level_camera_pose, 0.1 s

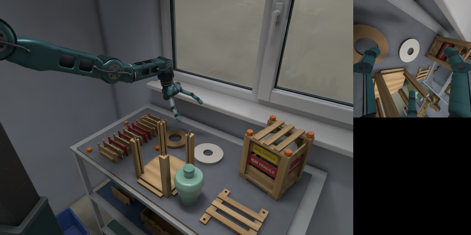R 21 568 955, 53 78 -32, 46 -59 -66, 148, tips 0 -84 153, 73 42 153, -73 42 153. Base. Camera 775, -2 53 85, 100 4 0
R505642489553578468546441434148t500500500i500500500m500500500 B500500500

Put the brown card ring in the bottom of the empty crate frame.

R502647488541585465523454414148
